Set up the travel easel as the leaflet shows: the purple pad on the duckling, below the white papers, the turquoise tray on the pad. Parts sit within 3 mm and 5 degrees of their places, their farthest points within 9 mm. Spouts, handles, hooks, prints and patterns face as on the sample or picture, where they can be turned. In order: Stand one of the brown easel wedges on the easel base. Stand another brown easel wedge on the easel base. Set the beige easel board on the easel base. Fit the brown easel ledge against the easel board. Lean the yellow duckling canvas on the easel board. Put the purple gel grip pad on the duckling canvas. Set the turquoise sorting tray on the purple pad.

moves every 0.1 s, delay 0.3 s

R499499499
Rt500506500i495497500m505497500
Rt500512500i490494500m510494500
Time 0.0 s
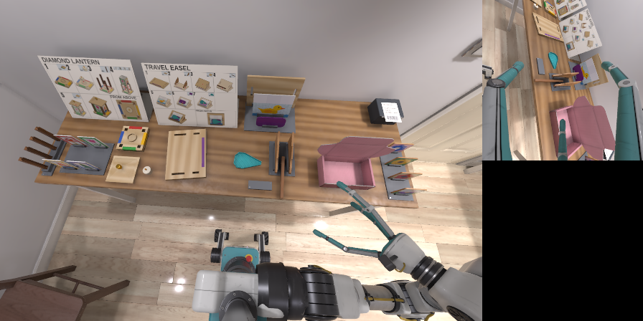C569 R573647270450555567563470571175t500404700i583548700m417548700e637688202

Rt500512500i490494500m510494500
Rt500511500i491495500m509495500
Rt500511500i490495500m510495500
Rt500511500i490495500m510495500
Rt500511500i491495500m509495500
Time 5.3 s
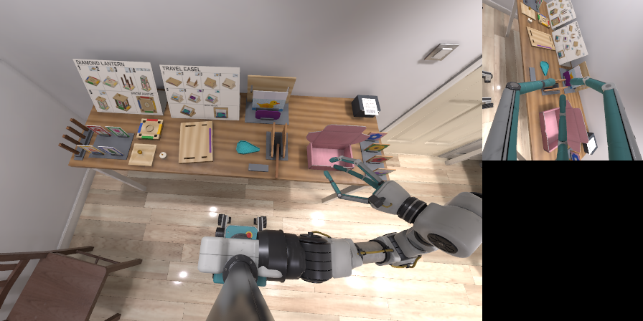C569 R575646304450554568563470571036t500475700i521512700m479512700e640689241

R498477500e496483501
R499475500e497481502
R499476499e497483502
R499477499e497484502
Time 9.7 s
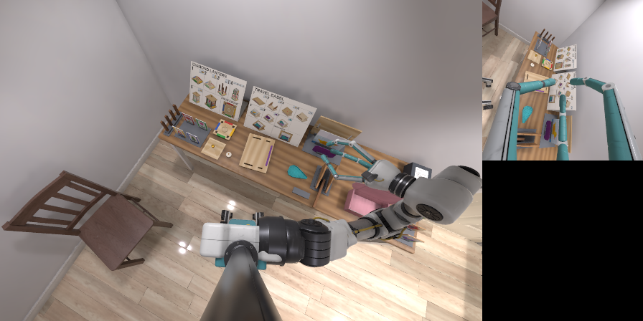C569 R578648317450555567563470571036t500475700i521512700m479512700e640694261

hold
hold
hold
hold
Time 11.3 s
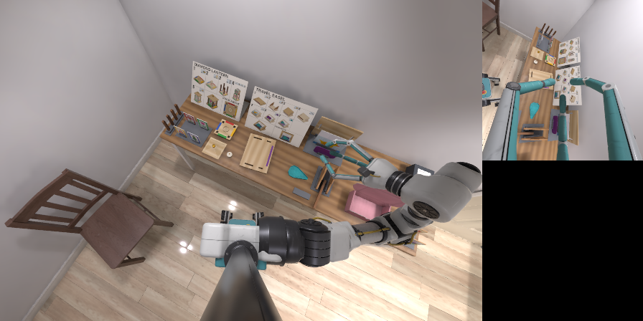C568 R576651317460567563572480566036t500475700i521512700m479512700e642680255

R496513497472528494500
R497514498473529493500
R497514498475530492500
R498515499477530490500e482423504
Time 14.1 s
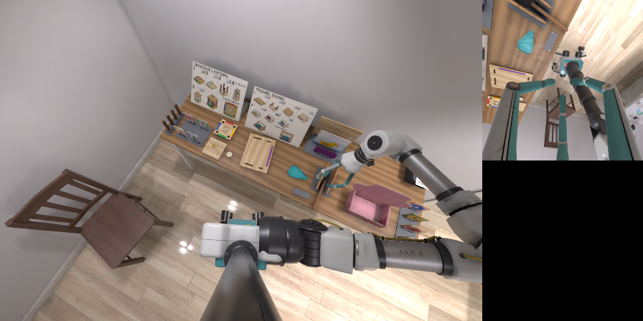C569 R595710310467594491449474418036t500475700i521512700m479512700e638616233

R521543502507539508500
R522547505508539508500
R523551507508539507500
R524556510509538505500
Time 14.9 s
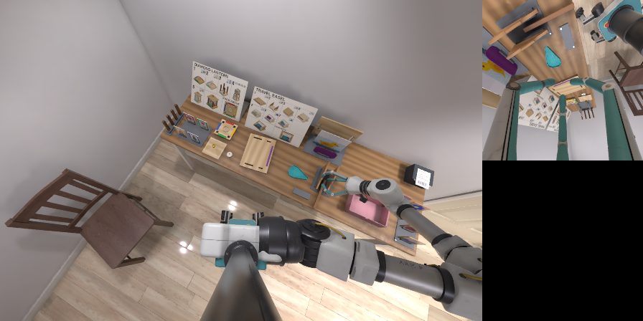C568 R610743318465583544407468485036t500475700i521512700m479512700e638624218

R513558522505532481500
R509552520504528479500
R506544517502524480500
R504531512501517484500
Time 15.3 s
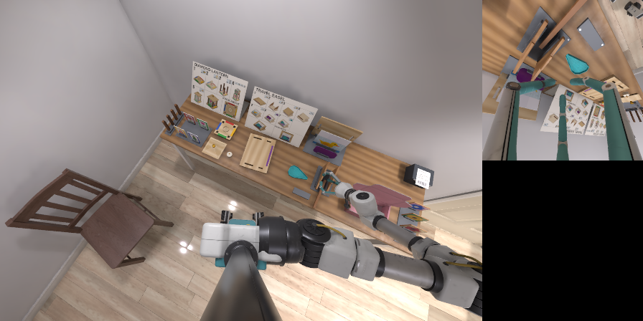C568 R619764327495580559404479520036t500475700i521512700m479512700e643639227

R501520507500512488500
R500509504
R498503502
hold
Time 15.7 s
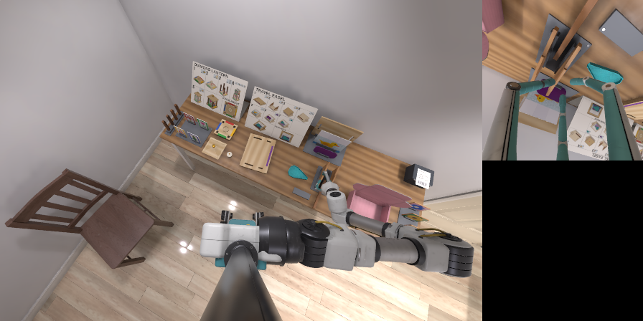C568 R624777330525577558409497542036t500475700i521512700m479512700e646656241

hold
hold
hold
hold
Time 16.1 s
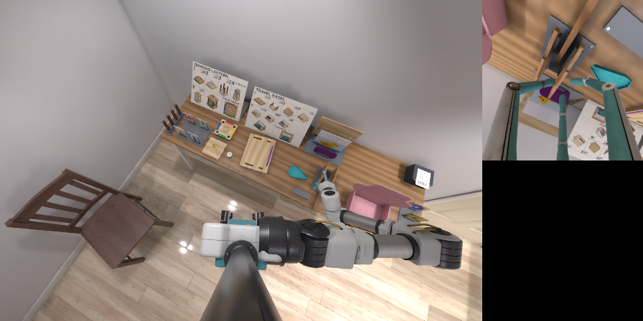C568 R624778331528577558410500544036t500475700i521512700m479512700e646658243

hold
R498499500
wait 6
R501505504
R504512510
R508523518
R511530523
R511531523
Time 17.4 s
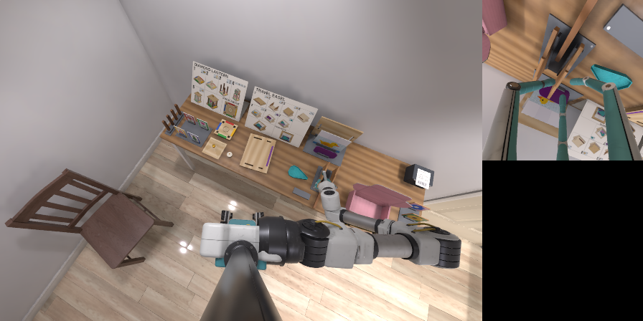C568 R625780333528577558410500544036t500475700i521512700m479512700e646660244

R511526519
R509519514
R507513509
hold
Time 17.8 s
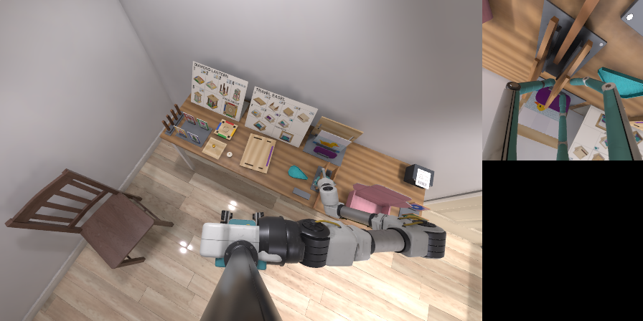C569 R629791340528577558410500544036t500475700i521512700m479512700e645668250

hold
hold
hold
Rt500512499i492495500m508495500
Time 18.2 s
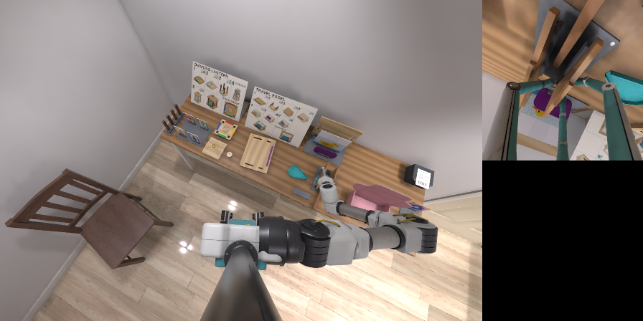C569 R631795343528577558410500544036t500475700i521512700m479512700e644671252

R499499500t500513498
Rt500513498m506496500
Rt500512498
Rt500512498
R499498499t500511497i498498499
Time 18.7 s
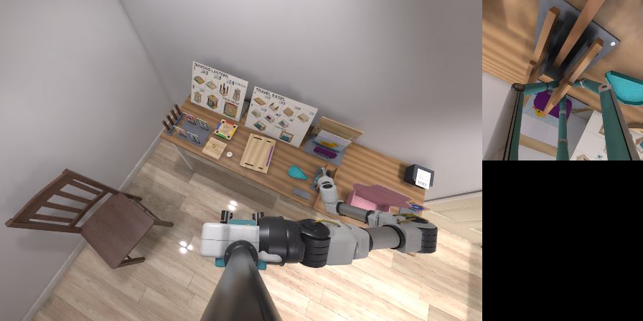C569 R631795343528577558410500544017t500488698i514508700m486508700e644671252

Ri497496499m501495499
Ri496493498m501492498
Rt500508497i496491497m501489497
Ri495489497m502486497
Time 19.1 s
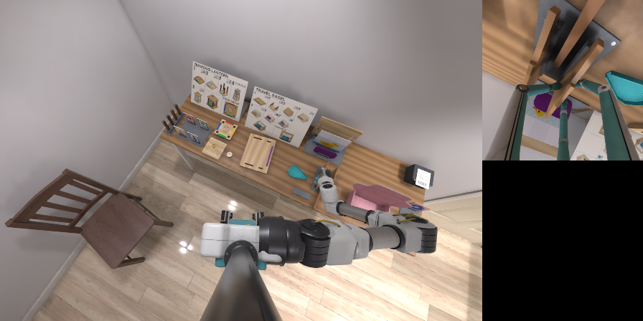C569 R631795343528577558410500544015t500493698i514510700m486511700e644671252

hold
hold
hold
Re500502495
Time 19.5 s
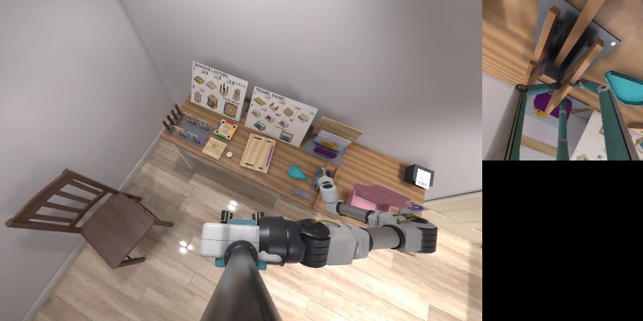C569 R631795343528577558410500544014t500490699i513508699m486507699e644671252

hold
Re499506492
hold
Re499506491
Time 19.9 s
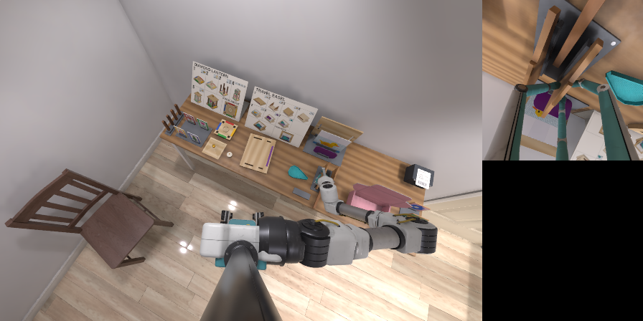C569 R631795343528577557410500544014t500490699i513507699m486506699e644672251

hold
Re498508491
hold
Re498508490
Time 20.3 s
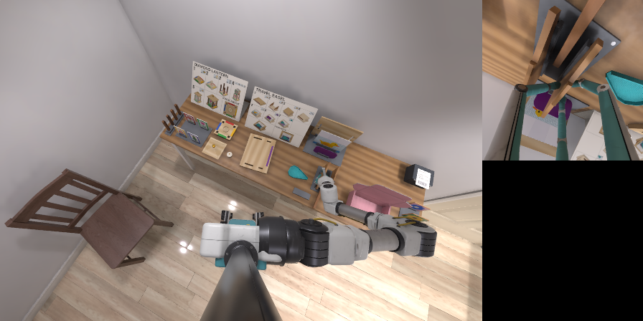C569 R631795343528577557410500544014t500490699i513507699m486506699e644673249

hold
Re498507489
Re497509489
Re497509487
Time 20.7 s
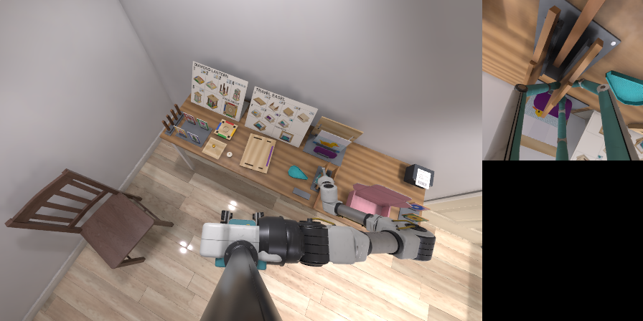C569 R631795343528577557410500544014t500490699i513507699m486506699e644676246

Re497509488
R499493499
R499485500
R497475501500499499500
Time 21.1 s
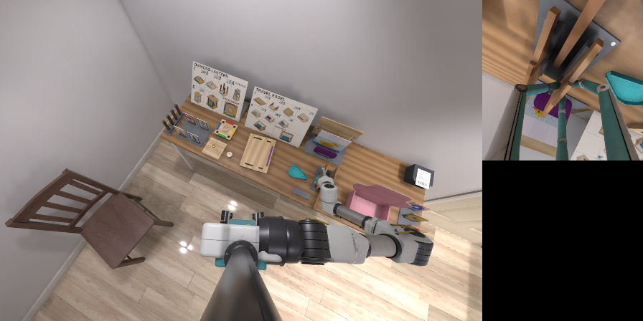C568 R631795343528577558410500544014t500490699i513507699m486506699e643679242

R494468503500496499500
R485469509500488497500
R476474516499478495500
R464480525497470493500
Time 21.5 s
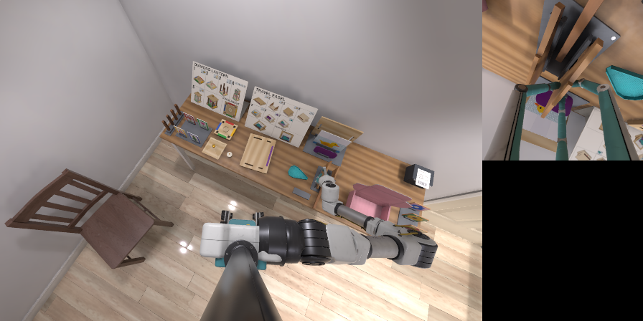C569 R630788343527577558409500542014t500490699i513507699m486506699e644673242

R455482533497467490500
R448485538497467489500
R444487540498469487500
R443489540498471487500
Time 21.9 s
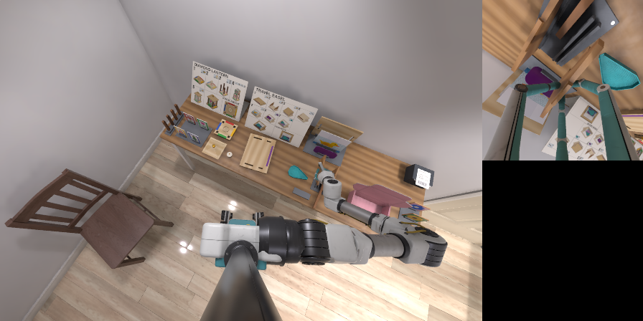C568 R619780351515577562401509513014t500490699i513507699m486506699e645670244

R442492540499473488500
R443494540500475490500
R444496540500476492500
R444498540500476494500
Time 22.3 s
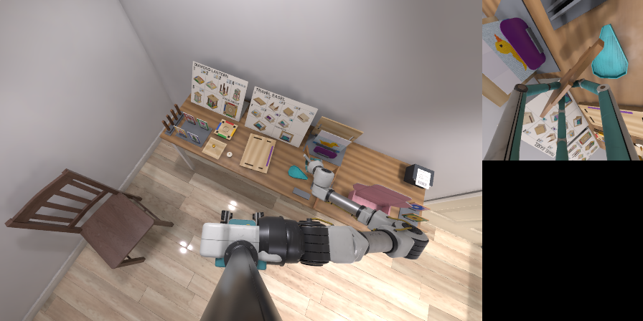C569 R599777366503577564405523477014t500490699i513507699m486506699e641685250

R444499541500475496500
R445501541499475499500
R445502541499475501500
R446505541497475504500
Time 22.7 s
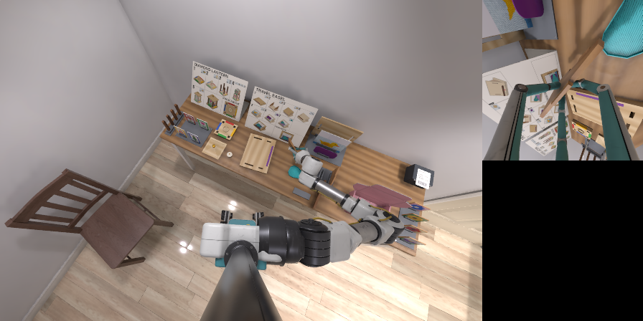C569 R579777380491577563418530451014t500490699i513507699m486506699e635696263

R447508541495474506500
R449509542493474508500
R451511542491474509500e465496565
R454512539490476511500e455503562
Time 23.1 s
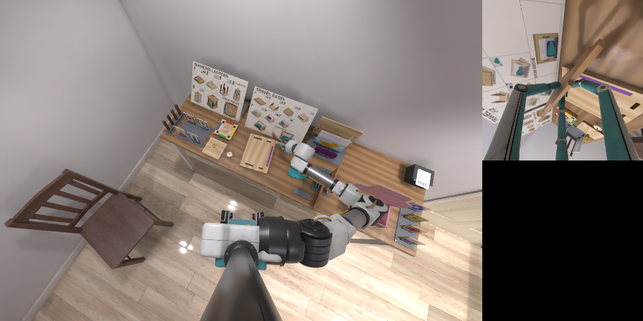C569 R559779394470579554436525427014t500490699i513507699m486506699e628699280

R456512534489478511500e447507559
R464509525491483510500e450506549
R473506516493488507500
R484503508496493505500
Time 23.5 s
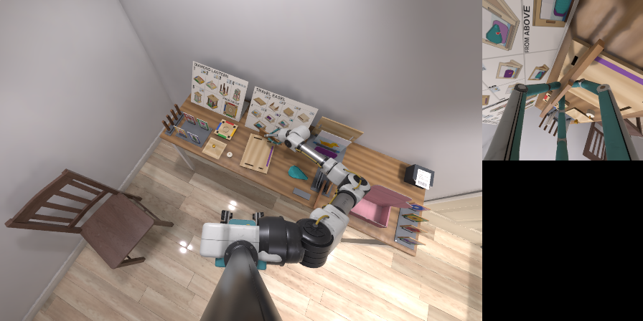C569 R542785407448579532458509410014t500490699i513507699m486506699e613700302

hold
hold
hold
R499499498500500499500
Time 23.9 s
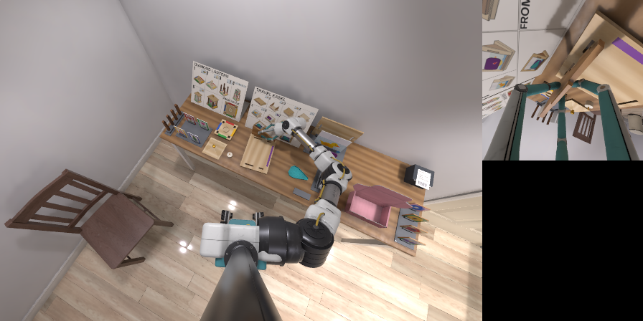C569 R535787411439576521468500405014t500490699i513507699m486506699e603701311

hold
hold
hold
hold
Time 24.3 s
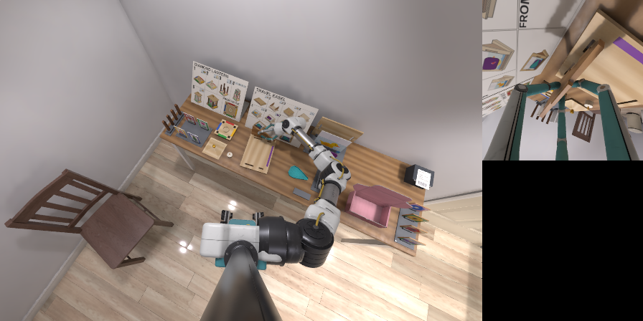C569 R534787411439576521468500405014t500490699i513507699m486506699e602701311

hold
R499498498
hold
hold
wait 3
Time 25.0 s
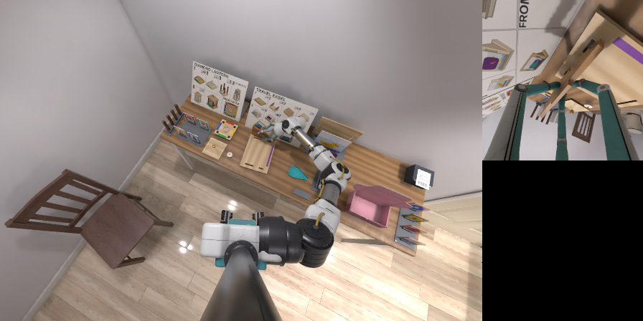C569 R534787410439576521468500405014t500490699i513507699m486506699e603701311

hold
R499504497502499499500
R498509495504498497500
R497512494505498497500
R497511495504499497500
R498509497503499498500
R499507499
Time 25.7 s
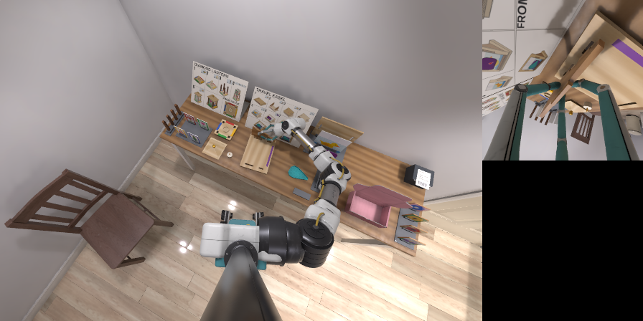C569 R534789410440577522470503405014t500490699i513507699m486506699e603702310

R499504499
hold
hold
hold
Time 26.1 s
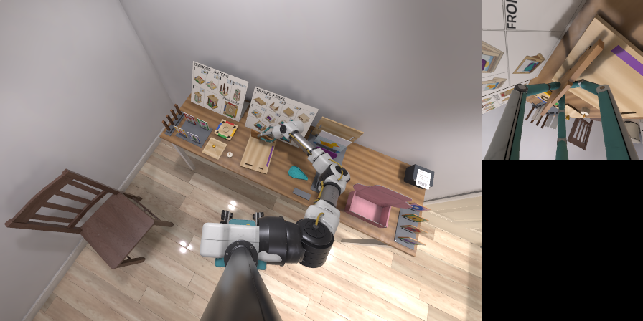C569 R534793409441578524471507405013t500489699i511507699m486506699e602704309

Rt500506498i502500500m500501500
Rt500501500i500500501m501500500
R500495496t500499500i501500500m499500500
R501491494t500498500i502500500m498499500
R505482493t500498500m497500500
R509474493t500498500i503501500m497501500
R512469494t500490499i508504500m493505500e520484495
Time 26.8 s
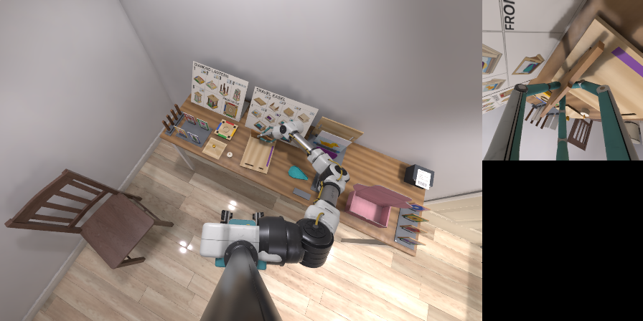C569 R534792409441578524471507405015t500487700i511508699m486507699e603703308

R512470496498500499500t500489499
R508476502494499495500t500492500i506503500m497504500
R503484507490499492500
R499490512487499489500
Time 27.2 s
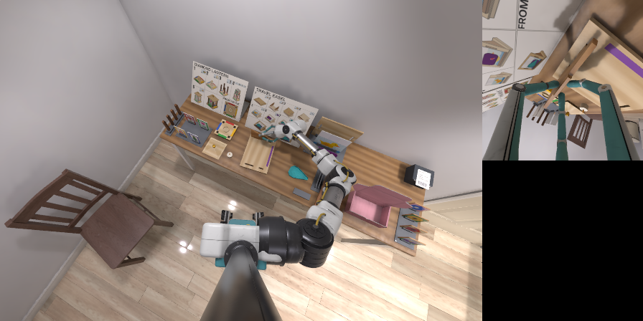C569 R538784407442578524471507405028t500480699i517511699m480509699e610698307

R498493513486499488500
R498494510488499489500
R499495507492499492500
R500497503496499495500
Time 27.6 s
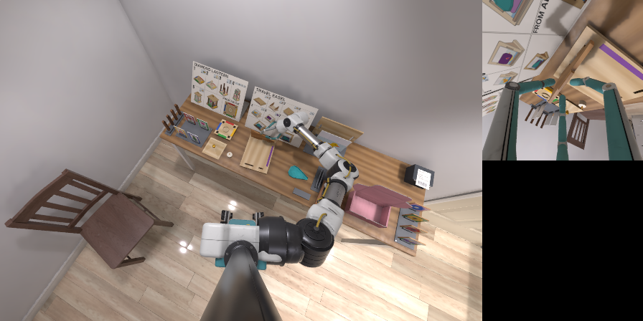C569 R540780409449585514472499404036t500475699i521513699m479512699e602693316

R500498500
hold
hold
hold
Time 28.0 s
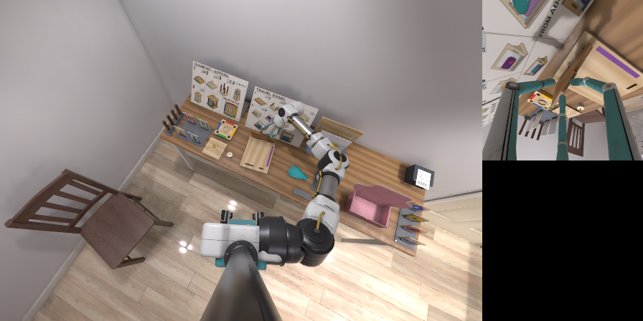C569 R541779411457590505473492404036t500475699i521513699m479512699e597690321

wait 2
R498503498
R497508497
R496512497500501499500
R497512498
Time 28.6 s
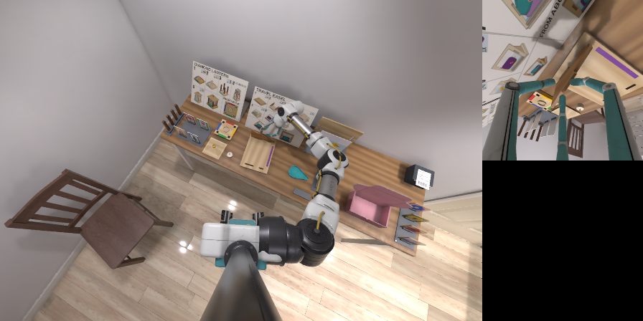C569 R541779411457590505473492404036t500475699i521513699m479512699e597690321

R497511499
R497511499500500500500
R497514499i503500502
R497516500i506501503
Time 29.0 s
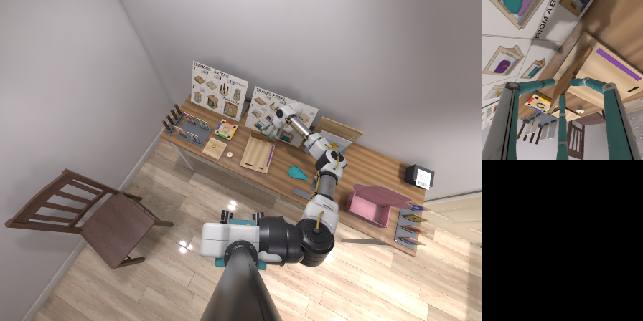C569 R540783411458591505472492404035t500475699i518512698m479512699e595692322

R497517500i509502504
R496516500i508503504
R494517499i510503505m499501502
R494516498i512503506
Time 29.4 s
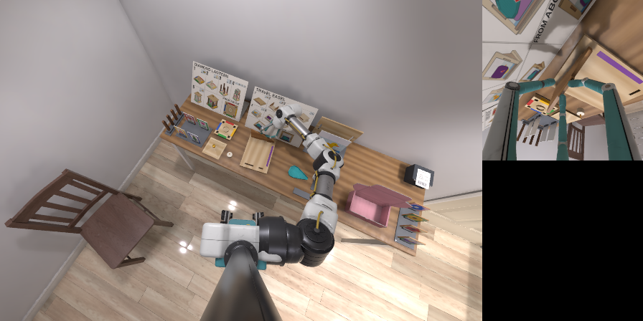C568 R540785413457590505472492404032t500475699i516511696m480512698e592693324

Rm497501503
Ri512502506
Ri513502506m496501504
R493513497i514503506
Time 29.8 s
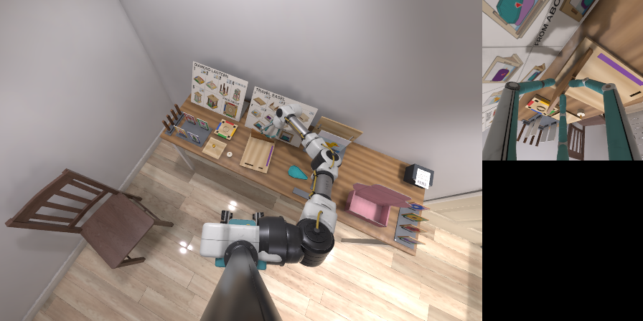C568 R541786414457590505472492404033t500475699i517512697m481512698e590694325

R494508497i515503506m495501504
R496501496
R501491495i516503505m493502503
R507482492501502499500i516504504m492502502e526491489
R518479484505509496500m498501500
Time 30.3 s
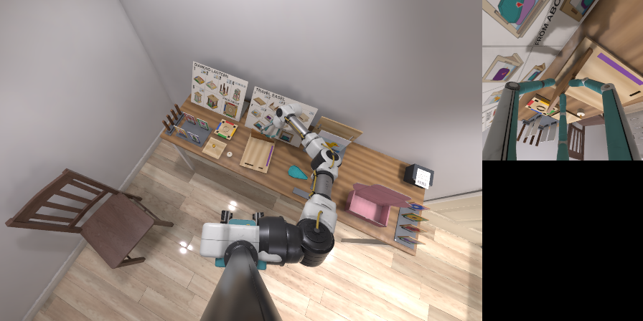C568 R541785414457590505472492404032t500475699i518511699m482511699e591693325

R528480474510516493500i494500498m502499498
R536489460514523491500i489498496m504499498
R540495451516528490500i489498496
R540497446517531491500
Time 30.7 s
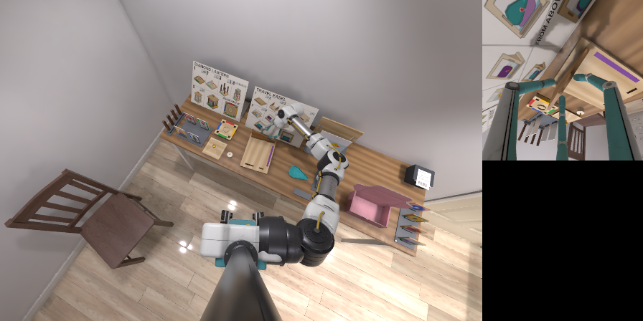C569 R546781409461592510466496406047t500475699i534515704m475513702e607690314

R540497446517532492500
R541498447516531494500i499499500
R543498449514530496500
R544499450512528498500
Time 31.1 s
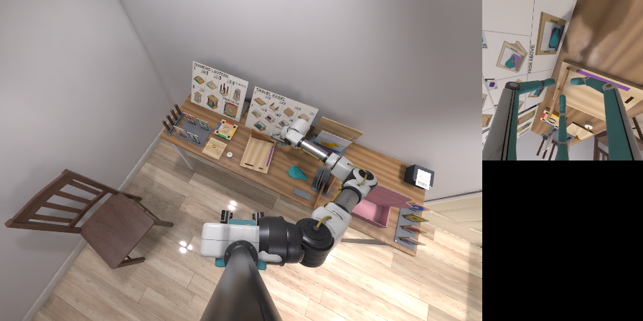C569 R562779395481591537438518424037t500475699i522513699m479512700e626691291

R546499451510527499500
R547499451507526501500
R548499452505525503500
R548499452503525504500
